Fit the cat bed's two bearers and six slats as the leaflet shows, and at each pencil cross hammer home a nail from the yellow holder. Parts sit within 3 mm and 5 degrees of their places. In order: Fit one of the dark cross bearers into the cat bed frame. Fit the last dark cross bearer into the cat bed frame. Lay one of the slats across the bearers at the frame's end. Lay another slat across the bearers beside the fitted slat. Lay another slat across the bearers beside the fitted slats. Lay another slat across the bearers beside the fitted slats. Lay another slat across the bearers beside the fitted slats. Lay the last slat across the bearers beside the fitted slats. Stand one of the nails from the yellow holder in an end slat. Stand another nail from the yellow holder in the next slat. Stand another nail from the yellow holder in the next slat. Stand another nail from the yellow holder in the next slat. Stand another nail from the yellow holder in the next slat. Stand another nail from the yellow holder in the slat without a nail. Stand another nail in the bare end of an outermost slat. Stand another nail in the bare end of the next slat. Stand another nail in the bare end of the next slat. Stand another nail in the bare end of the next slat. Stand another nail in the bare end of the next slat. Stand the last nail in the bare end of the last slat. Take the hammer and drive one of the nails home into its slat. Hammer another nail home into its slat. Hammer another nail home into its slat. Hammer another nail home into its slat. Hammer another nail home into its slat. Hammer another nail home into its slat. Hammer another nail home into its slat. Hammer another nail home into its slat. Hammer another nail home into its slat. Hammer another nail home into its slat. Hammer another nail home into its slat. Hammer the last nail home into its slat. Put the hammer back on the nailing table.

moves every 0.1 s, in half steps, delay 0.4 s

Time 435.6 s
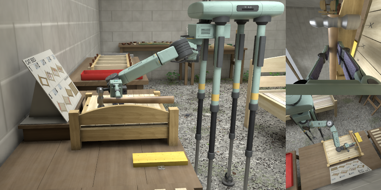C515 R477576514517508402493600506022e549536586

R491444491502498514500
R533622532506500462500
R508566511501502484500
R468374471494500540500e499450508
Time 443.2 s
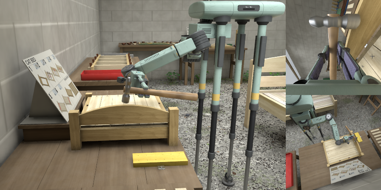C515 R503572515527510404484599506022e569528584

R421626512507502459500
R425610512507502469500
R545422497496500526500
R586372491500504536500
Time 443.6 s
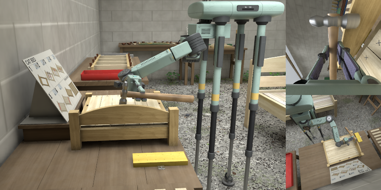C515 R504570514528509404481598503022e565531583

R494512501501500492500
R405650513505498454500
R465550507498500488500
R582364491493502541500
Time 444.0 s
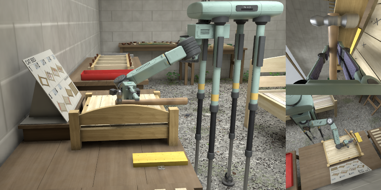C515 R500575515528509404485599505022e559535583

R562408492499502522500
R440598511503500468500
R411636512502498462500
R518464501496500514500
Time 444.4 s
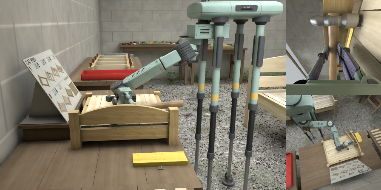C515 R495582515528507404492600505022e554539584

R593356490499504542500
R518476499499500504500
R413642510503496456500
R444586509502498476500
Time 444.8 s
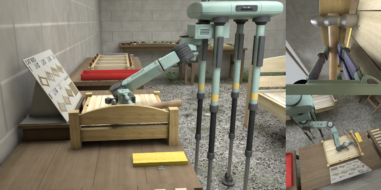C515 R491589516529506405499600506022e552541584

R564384492492502535500
R577386490499504530500
R469556503503500480500
R407650513503498456500
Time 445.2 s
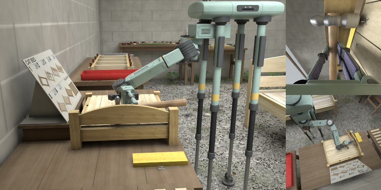C515 R491589515530505405500600505024e556538584

R491506505496498499500
R590348494497502544500e624392499
R546384501499502520500
R444518523502500474500
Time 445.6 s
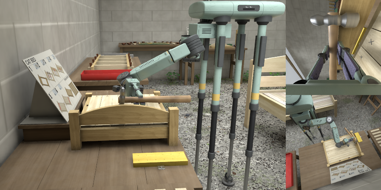C515 R495586515528509405496600508022e562533583

R413586527502498464500
R459558516499500482500
R502514502
R502504500
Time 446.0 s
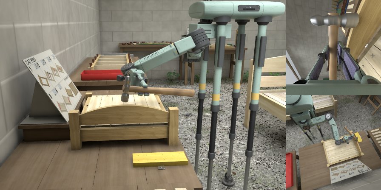C515 R501570516527511404486599507022e568526584

hold
hold
hold
hold
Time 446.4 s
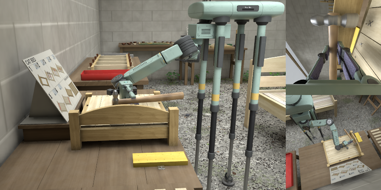C515 R493581518528507404499600507022e554534585

R544436481493518529500
R583384465488536553500
R544484481496530515500
R453656513505514456500
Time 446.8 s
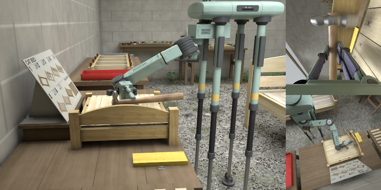C515 R492581518528507404499600507022e554534585

R451608514502504472500
R536400490494500536500
R544416493501500520500
R461602516504500464500
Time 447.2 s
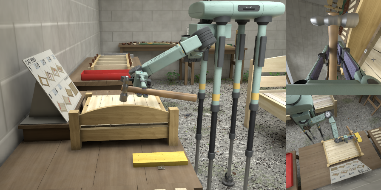C515 R501575515509508401487599506022e575524584

R453602513502502472500
R534404489495500534500
R546414491503502521500
R465594515505500466500
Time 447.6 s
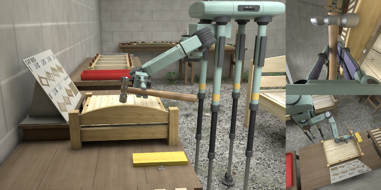C515 R501575515509508401486599507022e575524584

R453602513502500472500
R534402489493500533500
R542416492502504523500
R463598514505500466500
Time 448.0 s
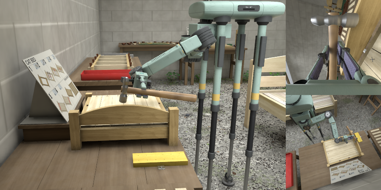C515 R501575515509508401487599507022e575524584

R453600513502500474500
R534402489493500533500
R542416492502504523500
R463596514505500466500
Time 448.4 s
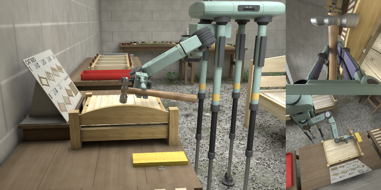C515 R501575515509508401487599507022e575524584

R453602513502500474500
R534400489495500534500
R542416492502502523500
R461600516506500464500
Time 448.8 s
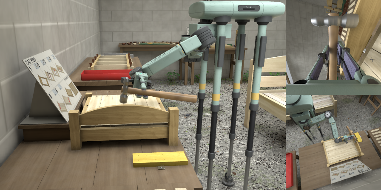C515 R501575515509508401486599507022e575524584

R451604513502502472500
R534402489493502533500
R544414493502502523500
R463596514505500466500
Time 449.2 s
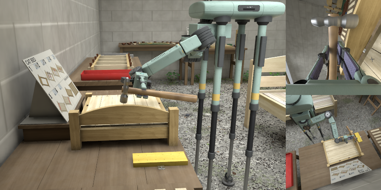C515 R501575515509508401486599507022e574524585

R451604513502500472500
R536402490493500533500
R544414493502502523500
R463600514506500464500
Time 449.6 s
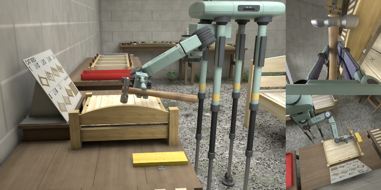C515 R501575515509508401486599507022e575524585

R451600513502500474500
R534404491495500534500
R544412493503502521500
R463598514506500464500
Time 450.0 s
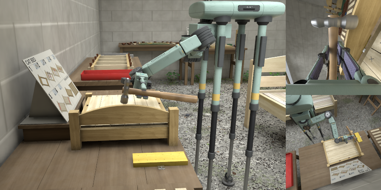C515 R501576515509508401486599507022e574524585

R451604513502500472500
R534406489493500533500
R544414493502504523500
R463600514506502464500
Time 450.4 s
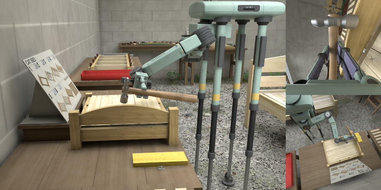C515 R501575515509508401486599507022e574523585

R451602513502500472500
R536400490492500535500
R541416494502502523500
R464594512505500466500
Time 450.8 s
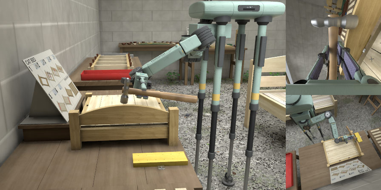C515 R501576515509508401487599507022e574523585

R451600513502500474500
R536398490492500535500
R548354491505504533500e605434505
R473484516505500481500e485518496
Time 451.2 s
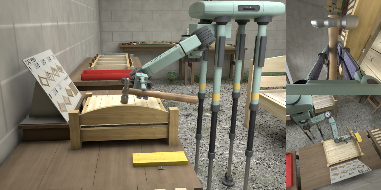C515 R501576515509508401487599507022e574523585

R423598524505500458500e417562489
R453576513500500478500
R499520504
hold
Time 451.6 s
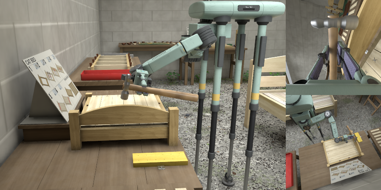C515 R502569515509507401483598506022e576523585

hold
hold
hold
R500500500500500500500
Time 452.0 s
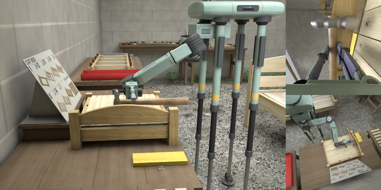C515 R494582517510507401498600507022e565532583

R502496498500500502500
R540448488497498522500
R581398474495496546500
R531486485497494516500
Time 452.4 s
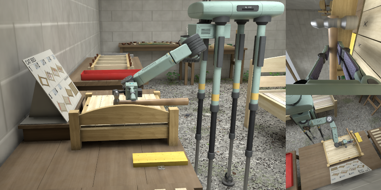C515 R493582517510507401498600507022e565532583

R434644510504496460500
R435614516501500468500
R539416494496502528500
R564394490503504529500
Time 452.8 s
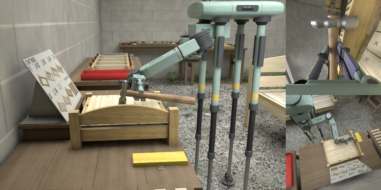C515 R503571514510507401480598505022e574527584

R470560507503500478500
R426630517
R512462498496500515500
R569376489502504537500
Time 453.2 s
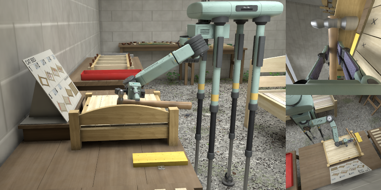C515 R501574514512506401483598504022e569532583

R496516501504502490500
R424636516504500460500
R491504503497500504500
R569362487495500542500
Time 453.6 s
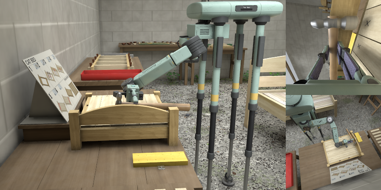C515 R499577514512506401485599504022e566534583

R519474497500502502500
R430634517505500458500
R466552509500500488500
R567354486493500543500
